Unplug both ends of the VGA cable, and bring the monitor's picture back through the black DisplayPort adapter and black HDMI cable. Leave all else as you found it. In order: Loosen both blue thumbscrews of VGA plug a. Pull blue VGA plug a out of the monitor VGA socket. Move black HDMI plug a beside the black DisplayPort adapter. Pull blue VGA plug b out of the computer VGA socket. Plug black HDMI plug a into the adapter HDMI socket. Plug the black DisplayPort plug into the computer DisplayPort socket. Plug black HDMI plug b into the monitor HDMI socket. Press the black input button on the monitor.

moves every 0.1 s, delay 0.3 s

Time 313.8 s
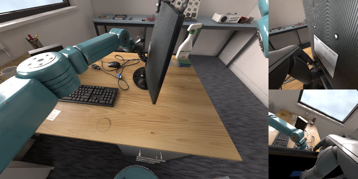C549 R530515359483597483419496558049t515503625i515591625m507543574e578514304 L514576381552585497489503401008t514468624i515434627m507455563e448539297

Lm499501507
Lm499499506
R501514502 L499499502m500500502
R501505502 L494494502i499499500m500500502
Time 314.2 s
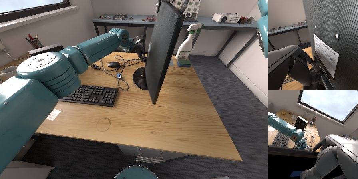C549 R530515359483597483419496558049t515503625i515591625m506543574e578514304 L514576381552585497489503401014t514474624i515432625m507458568e448539297

R504495501 L489489502m500499502
R508482499 L485487501i500501500
R513475494m500501500 L481485497
R521479487m500501499 L474481493
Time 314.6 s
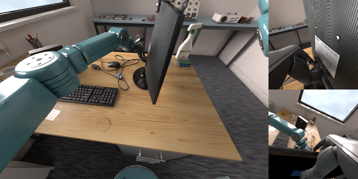C549 R530514359485597481419499558049t515503625i515591625m506543575e575511303 L512574381552585497489503401015t515474625i515431625m506458572e446537297

R525488487 L469480490
R523494490 L469482483e454486493
R514496493 L470485476e453487491
L473488471e454489487
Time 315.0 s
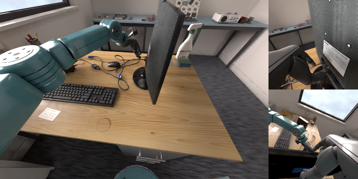C549 R537505356485597479419500559049t515503625i515591625m507543575e575504300 L503566380552585498489504401015t515474625i515432625m506457574e432533296

R501501499 L477492472e460493486
L483494478e471495488
L490496486499501500500e484496492
L496499494
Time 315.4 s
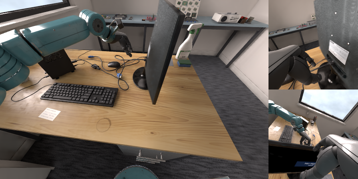C549 R542504353485597479419500559049t515503625i515591625m507543574e578505299 L491560369552585498489504401015t515474625i515432625m506457574e413528291

R500501501
hold
hold
hold
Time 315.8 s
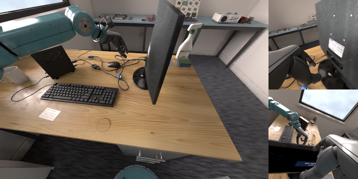C549 R542504353485597479419500558049t515503625i515591625m507543574e578505300 L487558364552585497489503401015t515474625i515432625m506457574e409527289

hold
L500500499
hold
hold
hold
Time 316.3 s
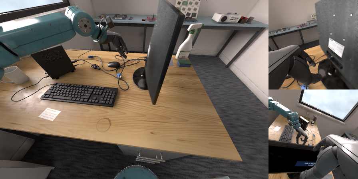C549 R542504353485597479419500558049t515503625i515591625m507543574e578505300 L487559364552585497488503401015t515474625i515432625m506457574e409527289

Rt503501500i500503500m500500501
Rt528517500i502512498m499502514
Rt551543488i505533488m497524543
Rt551566470i508541480m497575545
Rt521576455i509537475m499605510
Rt491562460m501583483
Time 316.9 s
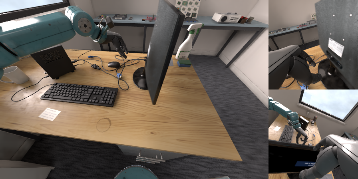C549 R542504353485597479419500558045t533512626i516599624m506544584e578505300 L487558364552585497488503401015t515474625i515432625m506457574e409527289

Rt482535477i504509491
Rt492511492i500499502m501505496 L500500500
Rt495496504i494479518m499480514
Rt493481511i490447530m499433520
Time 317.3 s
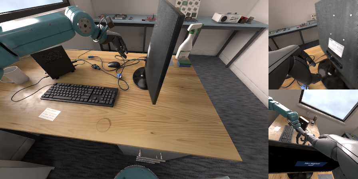C549 R542504353485597479419500558034t567596577i526642599m504648607e578505300 L487558364552585497489503401015t515474625i515432625m506457574e409527289

Rt483467513i492422523m501404487
Rt472458504i497429507m502421459
Rt471462496i501457498m505462457
Rt479475495
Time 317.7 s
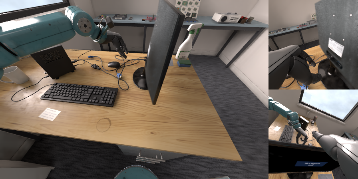C549 R542504353485597479419500558000t555590584i518607623m503603626e578505300 L487558364552585497488503401015t515474625i515432625m506457574e409527289

Rt490488496i500497499m500497493
Rm500499494
R503504502500502502500t498498499m500500495
R510512505501506506500t498498499i500498500
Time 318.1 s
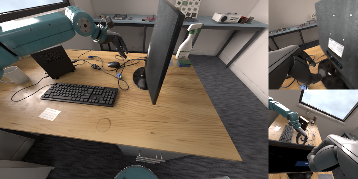C549 R542504353485597479419500558000t525547585i517550625m506543580e578505300 L487558364552585497488503401015t515474625i515432625m506457574e409527289

R519522510502512510500t498499498
R526532515502518515500i500499500
R526541519502521518500e554556486
R521546522501521519500e546553482
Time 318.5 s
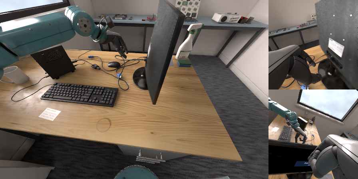C549 R545508355479596481423495563000t522544582i517548625m506543575e588514300 L487558364552585497489503401015t515474625i515432625m506457574e409527289

R513549525500519519500e533549482
R506550527500517519500e522545485
R502551529499517519500e515542485
R500551530498518520500e510539486
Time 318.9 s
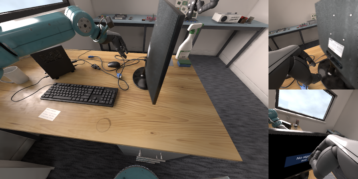C549 R553525364451587493448478583000t521544580i517548624m506543575e607536294 L487558364552585497488503401015t515474625i515432625m506457574e408527289

R500551531498519520500
R499550532498519520500
R499549534496518519500
R499549535493516517500
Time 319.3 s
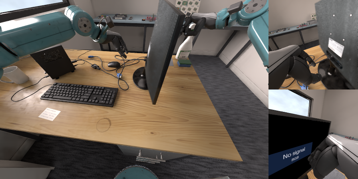C549 R553546377429570507479469593000t521544580i517548624m506543575e611553288 L487558364552585497488503401015t515474625i515432625m506457574e409527289

R500548536492515514500
R500547536490514512500
R501545536490513511500
R501542535490512511500
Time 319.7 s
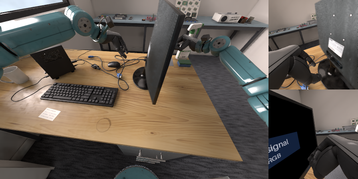C549 R552566392416550521510476597000t521544580i517548624m506543575e605565290 L487558364552585497489503401015t515474625i515432625m506457574e409527289

R500536530492510509500
R499527522494507506500
R499516513496505503500
R499506506
